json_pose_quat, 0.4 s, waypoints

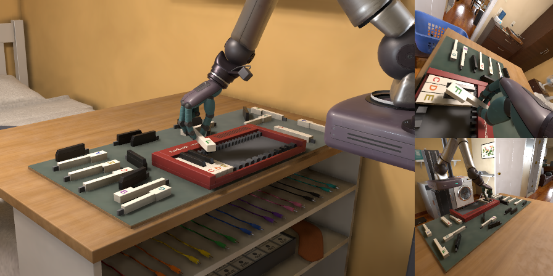R 500 165 92, 1 0 -100, 43 90 0, 8, tips 15 35 124, 24 58 125, 7 58 125, -10 43 56, -22 42 51. Base. Camera -356 1037 496, 65 -69 -32, -72 -69 3
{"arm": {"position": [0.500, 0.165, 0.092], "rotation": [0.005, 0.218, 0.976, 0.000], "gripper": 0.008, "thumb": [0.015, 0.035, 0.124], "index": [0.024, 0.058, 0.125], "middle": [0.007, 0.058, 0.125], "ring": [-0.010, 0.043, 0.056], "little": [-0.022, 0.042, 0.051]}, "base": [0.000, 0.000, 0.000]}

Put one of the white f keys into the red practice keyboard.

{"arm": {"position": [0.453, 0.165, 0.079], "rotation": [0.000, 0.010, 1.000, 0.000], "gripper": 0.000, "thumb": [0.016, 0.047, 0.120], "index": [0.023, 0.052, 0.123], "middle": [0.006, 0.051, 0.123], "ring": [-0.010, 0.042, 0.056]}}
